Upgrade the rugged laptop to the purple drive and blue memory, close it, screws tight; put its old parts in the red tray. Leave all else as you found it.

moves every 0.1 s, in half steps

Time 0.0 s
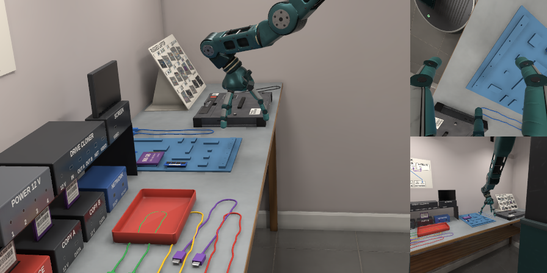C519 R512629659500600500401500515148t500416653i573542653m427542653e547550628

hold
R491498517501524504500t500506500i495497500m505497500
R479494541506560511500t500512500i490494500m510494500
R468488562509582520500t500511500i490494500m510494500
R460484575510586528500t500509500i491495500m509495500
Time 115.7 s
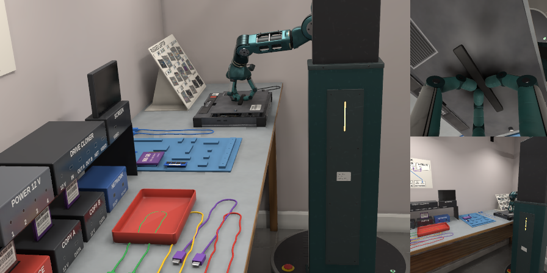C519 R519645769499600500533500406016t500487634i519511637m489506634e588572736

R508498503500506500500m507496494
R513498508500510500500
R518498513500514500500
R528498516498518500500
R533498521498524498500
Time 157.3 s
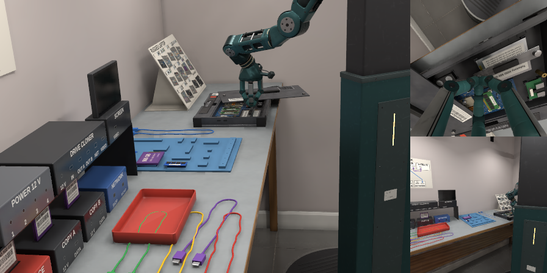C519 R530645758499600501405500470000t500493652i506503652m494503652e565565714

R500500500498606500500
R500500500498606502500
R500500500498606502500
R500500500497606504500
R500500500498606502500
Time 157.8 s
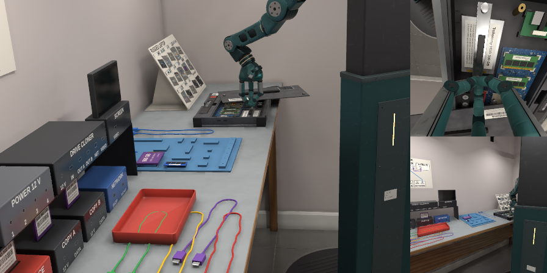C519 R530645758498600501418498557000t500493652i506503652m494503652e558553729

R502500500498606500500
R500500500498604500500
R502500500498604502500
R502500500498606502500t500516491i481489486m520489486
R502500500500606502500t500517490i480488485m521488485
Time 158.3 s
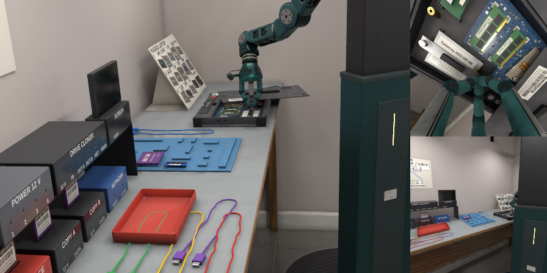C519 R530645758500600500514500599000t500493652i506503652m494503652e569560729

R500500500500604502500
R502502498500606502500i480488486
R502502498500606500500
R500500498500606500500
R500500500500606502500
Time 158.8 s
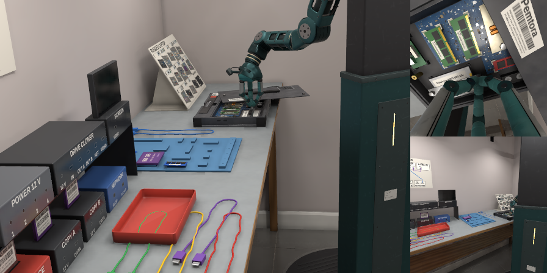C519 R530645758500600500591500541000t500493652i506503652m494503652e583572715

R502502500502604502500
R502502498502604500500
R500500498502600500500
R498500500502592500500
R500500500500580500500
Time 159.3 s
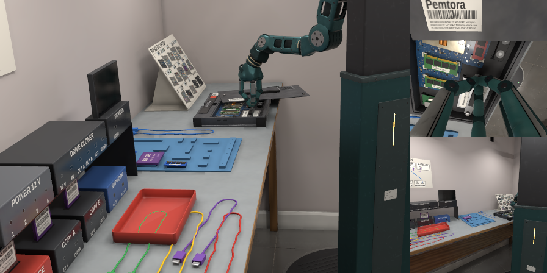C519 R530645758499600500587500451000t500493652i506503652m494503652e590577702

R498500500500548500500
R498502500502518500500
R500502500
hold
hold
R500508500
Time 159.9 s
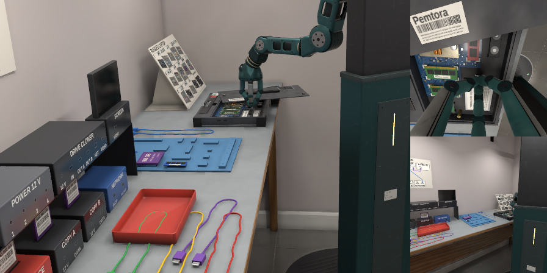C519 R530645758499600501579501439000t500493652i506503652m494503652e590577700

R500514500500494500500
R502514500498464498500
R502514500498432498500
R502514500500412498500
R502514500500400498500
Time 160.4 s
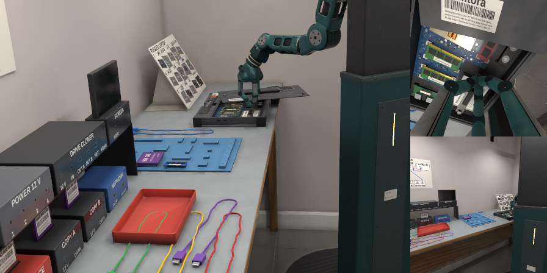C519 R530645758500600501599500487000t500493652i506503652m494503652e589576704

R502514502500394500500
R501514504500392500500
R501514504500392500500m520488486
R501514506498392500500
R499514506498392500500
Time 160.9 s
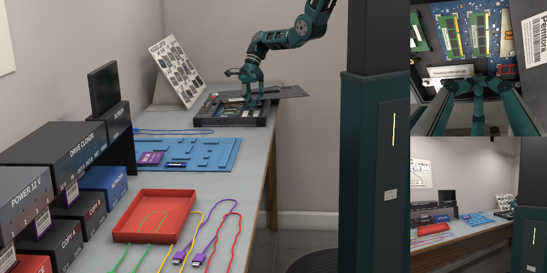C519 R530645757500600500564500577000t500493652i505503652m494503652e580569719

R499514508500392500500
R499514508500392500500
R497514508500394500500
R497514506502394500500
R497514506504392501500
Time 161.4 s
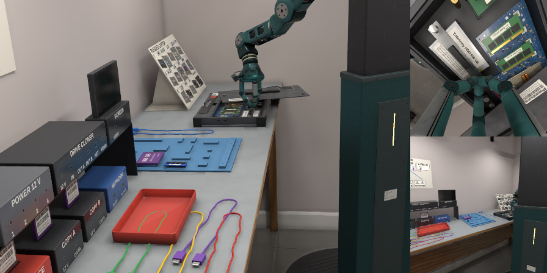C519 R531645757499600501470499595000t500493652i505503651m495503651e564555732

R497512506504392501500e436438518
R495504505498514500500e509508497
hold
hold
hold
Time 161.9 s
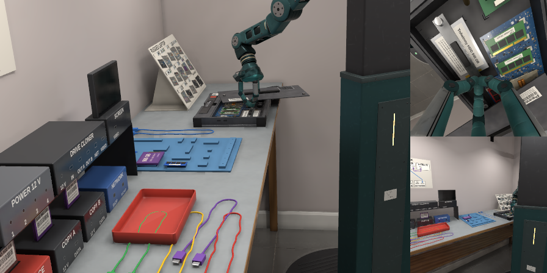C519 R530645758499600500466500594000t500493653i506503652m495503652e562554732

hold
hold
R502506498500500498500
R505508497
R505510495
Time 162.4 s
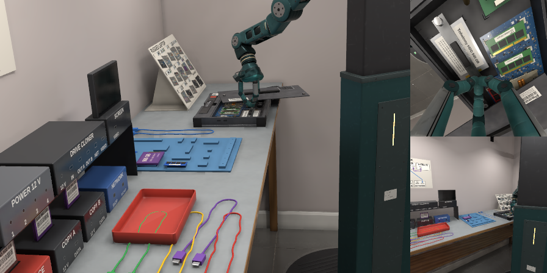C519 R530645758500600501466499594000t500493653i506503652m494503652e562554732

R505514495498494500500
R505514495500458500500
R505514495502418500500
R505514495502400498500
R505514497500398498500
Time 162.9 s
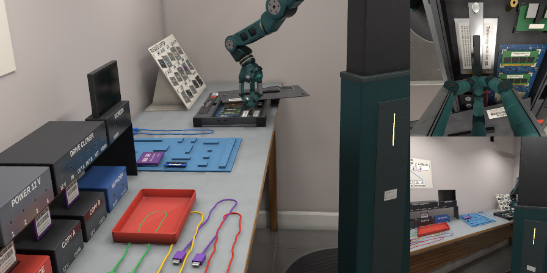C519 R530645758499600502419498558000t500493653i506503652m495503651e557551731

R504514499499398496500
R504514499499396496500
R504514499498396498500
R504514501498398498500
R504514501500398498500
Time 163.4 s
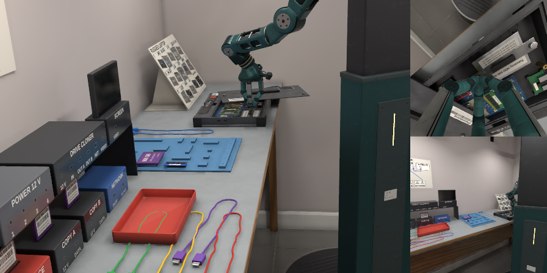C519 R530645757500600500403500476000t500493652i506503652m495503651e562562717

R504514501500398500500
R502514500500398500500
R502514500500396498500
R502514500500396498500
R502514500500398500500
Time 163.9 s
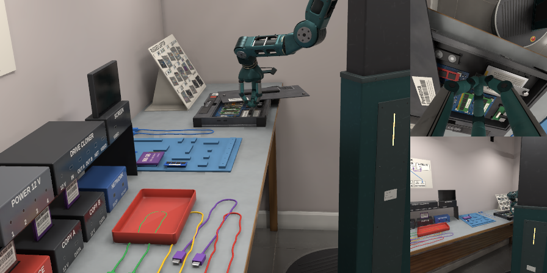C519 R531645757500600500474500404000t500493652i506503652m495503651e577573705

R500514500500398500500
R500514500500398500500
R500514500500404500500
R500514500500412500500
R500512500500436500500
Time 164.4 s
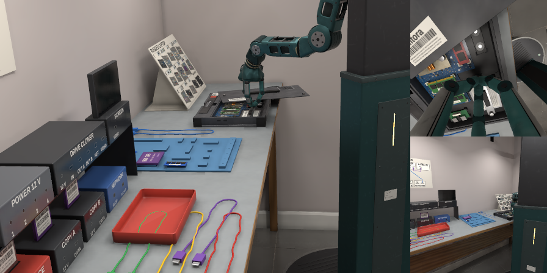C519 R531645758500600500557500418000t500493652i506503652m495503651e588577700

hold
R498514500500492500500
hold
hold
R498512500
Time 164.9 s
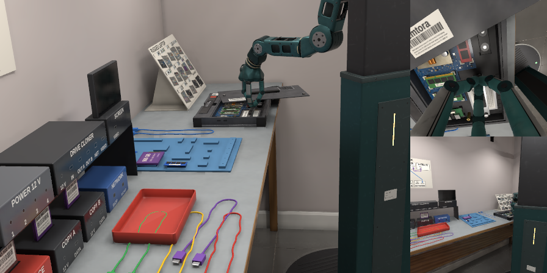C519 R531645758500600501563501422000t500493653i506503652m495503651e589577700

R498506500
R500498500498506500500
R500498498498536500500
R500500498500568500500t500516490
R498500498502586500500t500517490
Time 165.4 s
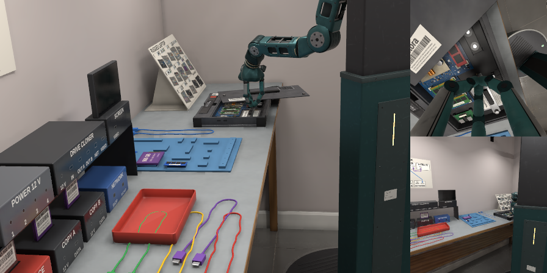C519 R531645757500600500532500405000t500493652i506503652m494503652e588577700

R498498500500598500500
R498500502500606500500t500514492i483490489m517490489
R498500502500608500500t500513493i485491490m515491490
R498500502500606500500i484491489m516491489
R500500500500606500500t500515492i483490488m517490488
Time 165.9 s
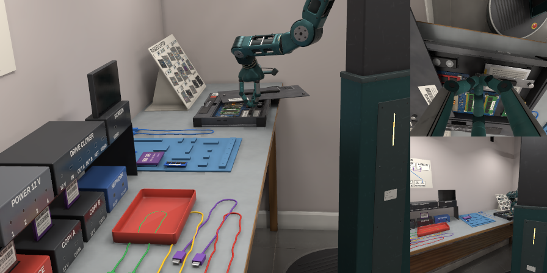C519 R531645758499600501438500421000t500493653i506503652m494503652e575572706

R500500500498606498500t500515491i482489487m518489487
R500500500498606500500t500516490i481489486m519489486
R498500500498606500500t500517490i480488485m520488485
R500500500498606500500
R500500500500606500500
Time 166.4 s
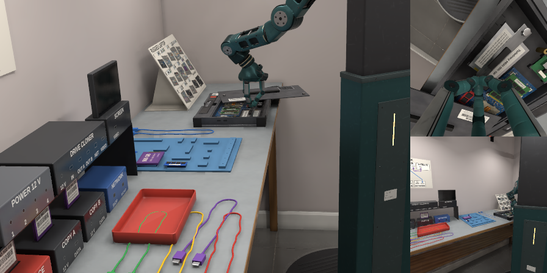C519 R531645757500600501400500500000t500493652i506503652m494503652e561560720

R500498500500606502500
R502498500499606504500
R502500502499606504500
R502500502498606502500
R500500502498606500500
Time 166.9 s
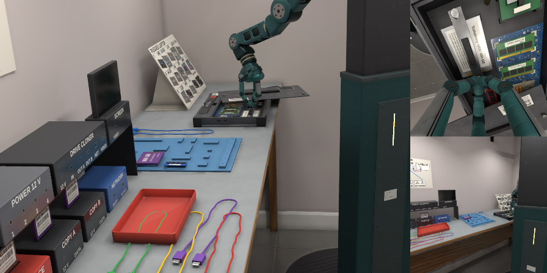C519 R531645758500600501456499590000t500493652i506503652m494503652e562555730

R500500502498604500500
R500500500498604502500
R500500500500606502500
R502502500500606502500
R502502500502606502500
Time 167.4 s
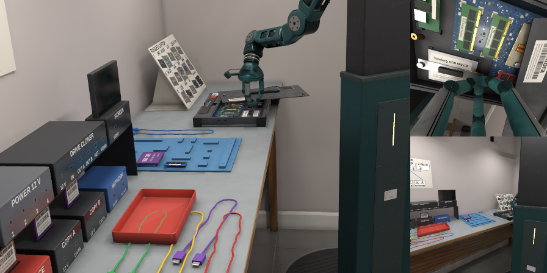C519 R531645758500600500552500586000t500493652i506503652m494503652e575566724

R502500498502606500500
R500500498500606500500
R500502500502606502500
R500502500502606500500
R502500498502606500500
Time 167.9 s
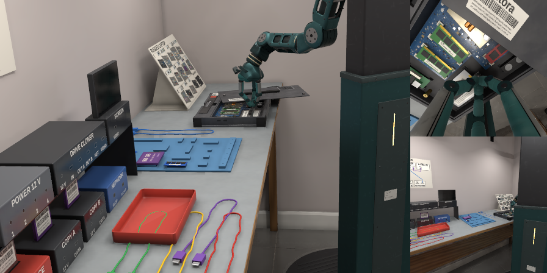C519 R531645758501600499600499502000t500493652i506503652m494503652e587575708

R500500500502600500500
R500502500502592500500
R500500500502580500500
R498500500502548500500
hold
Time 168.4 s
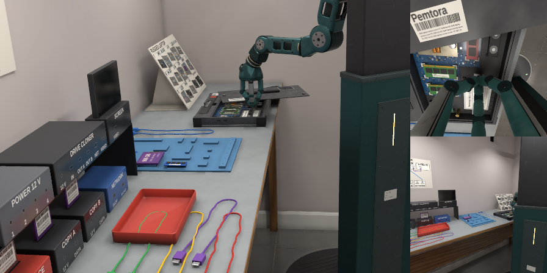C519 R531645758500600500580500439000t500493652i506503652m494503652e590577700

hold
R500500500500500500500
hold
R500502498
R500508498
R502512500500494500500
R502514500498466500500
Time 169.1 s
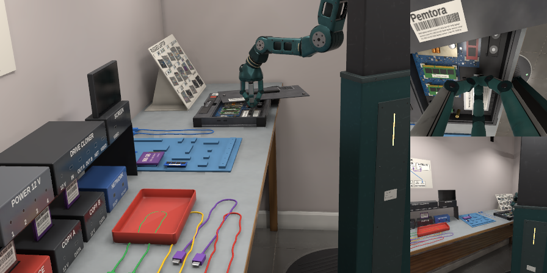C519 R531645758500600501581501441000t500493652i506503652m494503652e590577700

R500514500498434498500t500513493i485491490m515491490
R500512500500412498500t500508496i490494495m510494494
R500512500498400500500t500506497i493496497m508496496
R500512500498394500500t500508496i492495496m509495495
R500512500498392500500i491495495m510494494
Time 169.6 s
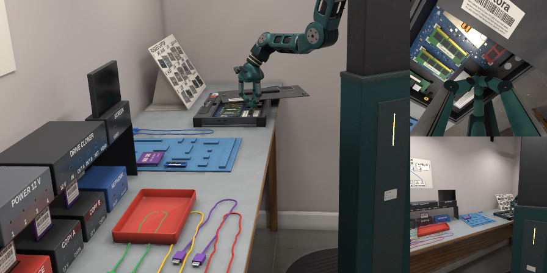C519 R531645758501600501599499517000t500492653i505503651m493504653e586575709

R500512500498392500500t500510495i490494494m512493493
R500512500498392500500t500511494i489493493m513493492
R500512498498392500500i488493493m514492491
R498512498496392497500t500512494i487492493m515491491
R498512498496392497500t500513493i486492492m516491490
